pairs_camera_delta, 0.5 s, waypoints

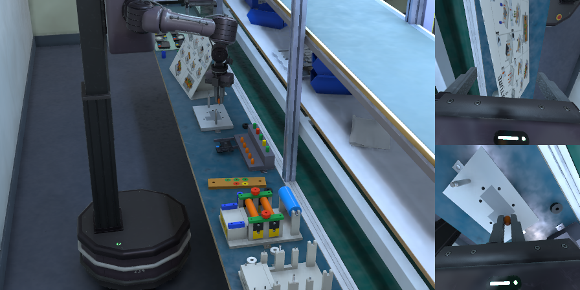R 8 -191 2733, 0 88 47, 91 19 -36, 11. L -75 -571 2978, 0 88 48, -99 5 -10, 110. Base. Camera 1238, 0 -88 -48

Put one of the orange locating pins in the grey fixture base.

R: position x=-28 y=-9 z=+67 rotation rx=+0.2 ry=-13.4 rz=-7.2 grip=-11 | L: position x=+0 y=+0 z=+0 | base forward=+0 left=+0 turn_left=+0.0
